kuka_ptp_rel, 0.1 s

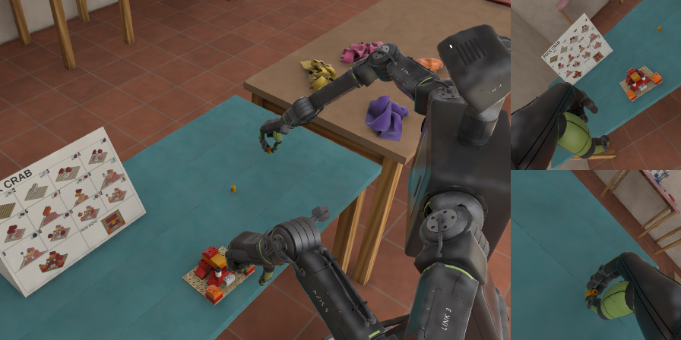R joints 80 63 -120 79 -134 25 -112, 529 -461 57, 0 -1 -100, 97 -23 1, 7, tips 15 35 124, 23 57 126, 5 57 125, -10 40 59, -21 40 54. L joints 52 82 -37 127 85 -69 16, 400 287 335, 0 -1 -100, -88 47 0, 25, tips 14 -19 124, 15 -75 125, 6 -43 74, -10 -40 66, -21 -39 60. Torso joints 477. Base. Camera 257 917 1164, 17 -74 -65, -97 -26 4

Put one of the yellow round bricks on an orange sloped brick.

R: PTP_REL {A1 1.70, A2 -0.59, A3 -1.70, A4 3.37, A5 -1.43, A6 -0.20, A7 -1.41}
R: GRIP(0.0)
R: SET_little({little_x -0.3, little_y 0.8, little_z -1.2})
L: PTP_REL {A1 -0.28, A2 0.06, A3 -0.16, A4 0.03, A5 -0.23, A6 0.35, A7 -0.01}
L: GRIP(25.0)
SET_torso({t1 2.0})
